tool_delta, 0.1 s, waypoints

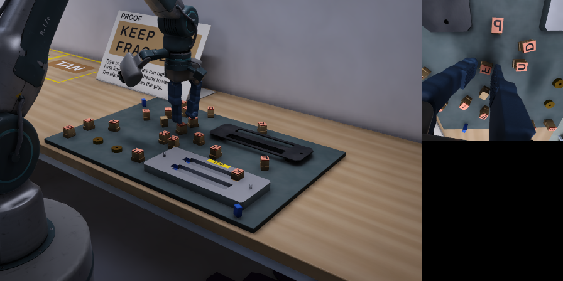R -76 461 1158, -1 100 -1, -82 -1 -57, 28. Base. Camera 523, 1 41 91, 100 -1 0

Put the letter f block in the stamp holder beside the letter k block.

R500501506500500499500 B501499500
